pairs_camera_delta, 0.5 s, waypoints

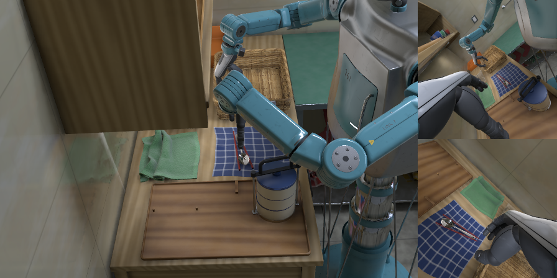R 95 -179 1773, 53 67 51, -84 38 38, 37, tips 15 21 124, 21 72 126, 4 72 125. L 76 -23 1336, 8 78 63, 7 62 -78, 96, tips 15 12 123, 21 -104 125, 4 -106 125. Base. Camera 1221, -7 -77 -63

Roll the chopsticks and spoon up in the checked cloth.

R: position x=+1 y=-1 z=+0 grip=-1 thumb thumb_x=+0 thumb_y=+1 thumb_z=+0 index index_x=+0 index_y=+0 index_z=+0 middle middle_x=+0 middle_y=+0 middle_z=+0 | L: position x=+0 y=-1 z=+0 rotation rx=+0.0 ry=-0.3 rz=-0.2 thumb thumb_x=+0 thumb_y=+0 thumb_z=+0 index index_x=+0 index_y=-1 index_z=+0 middle middle_x=+0 middle_y=+1 middle_z=+0 | base forward=-3 left=-20 turn_left=-1.5
